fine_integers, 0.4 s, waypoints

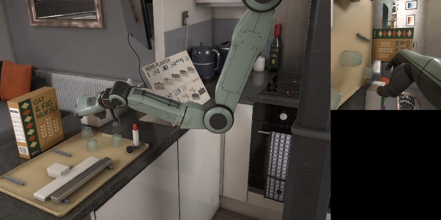R 708 108 116, 51 -59 -62, 81 58 11, 41, tips 19 15 149, 20 98 150, 8 52 89, -13 48 79. Base. Camera -173 976 603, 48 -80 -37, -86 -50 -4
70794,10782,11622,10850,19899,-3847,4134,1908,1462,14888,1974,9789,15042,833,5222,8944,-1340,4811,7935,0,0,0

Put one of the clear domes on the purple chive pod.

63565,18682,8459,7863,21577,-3624,4126,1900,1393,14888,1973,9767,15042,834,5224,8956,-1342,4808,7879,11,0,3
